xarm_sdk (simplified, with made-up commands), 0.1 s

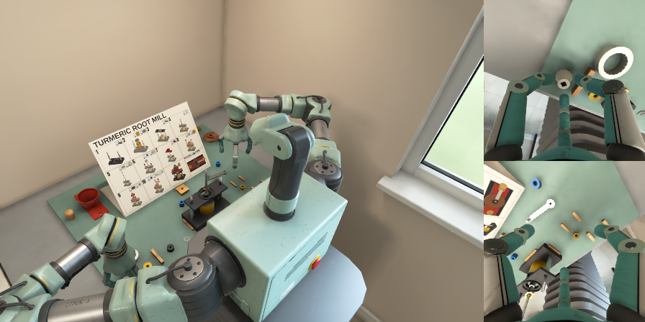R 454 -301 161, 0 0 -100, -96 -27 0, 102, tips 0 -59 147, 51 30 147, -51 30 146. L 348 254 48, 0 0 -100, 86 -51 0, 37, tips 0 26 147, 23 -13 147, -23 -13 147. Base. Camera -207 390 986, 50 -56 -67, -70 -71 6
right.set_servo_cartesian([453.7, -301.5, 161.2, 179.9, -0.2, -74.0])
right.set_gripper_position(613)
right.move_thumb(0.0, -59.4, 146.9)
right.move_index(51.3, 30.0, 146.9)
right.move_middle(-50.9, 29.5, 146.3)
left.set_servo_cartesian([348.5, 254.4, 48.2, 180.0, 0.0, 59.5])
left.set_gripper_position(219)
left.move_thumb(0.0, 26.3, 146.7)
left.move_index(23.0, -13.2, 146.8)
left.move_middle(-22.6, -13.2, 146.6)
base.move(0.0, 0.0, 0.0)

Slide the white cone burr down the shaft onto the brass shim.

right.set_servo_cartesian([453.5, -301.4, 161.2, 179.9, -0.2, -74.0])
right.move_thumb(0.0, -59.2, 147.0)
right.move_index(51.3, 29.9, 147.0)
right.move_middle(-51.0, 29.4, 146.3)
left.set_servo_cartesian([348.0, 254.8, 38.6, 180.0, 0.0, 59.5])
left.set_gripper_position(218)
left.move_thumb(0.0, 25.5, 146.9)
left.move_index(23.1, -13.2, 146.7)
left.move_middle(-22.6, -13.3, 146.6)
